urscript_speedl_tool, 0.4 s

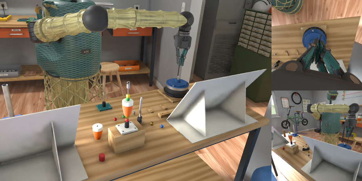R 273 415 1246, 1 100 -1, 100 -1 8, 3. Camera 613, 2 44 90, 100 -5 0

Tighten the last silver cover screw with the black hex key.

speedl(in_tool([0.021, -0.029, 0.011, 0.00, 0.01, -0.02]), a=5)
rq_move(255)
